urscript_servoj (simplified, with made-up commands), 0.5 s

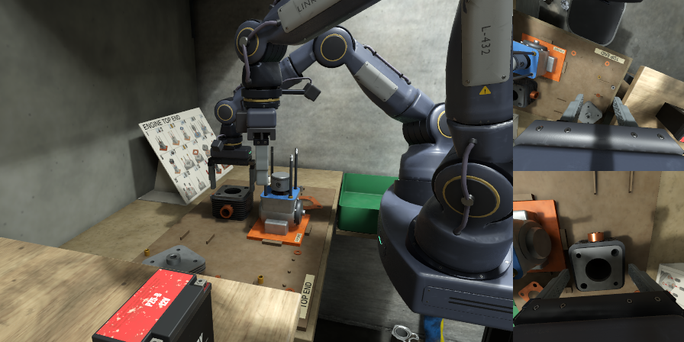R joints -29 61 -34 69 11 59 91, 587 -103 897, 0 0 -100, 100 5 0, 110. L joints -26 14 -16 105 -17 66 34, 407 190 1051, 0 -1 -100, -28 96 -1, 56. Torso joints 529. Base. Camera 242 742 1242, 29 -91 -31, -95 -30 -1
right: servoj([-0.5077, 1.0685, -0.5925, 1.2029, 0.1933, 1.0283, 1.5897])
right: rq_move(0)
left: servoj([-0.4521, 0.2435, -0.2726, 1.8350, -0.3012, 1.1510, 0.5991])
left: rq_move(126)
set_torso([0.529])
set_base([0.000, 0.000, 0.0000])

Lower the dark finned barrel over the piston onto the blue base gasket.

right: servoj([-0.4870, 1.1099, -0.5796, 1.2134, 0.2034, 0.9726, 1.5830])
set_base([0.000, 0.000, 0.0001])
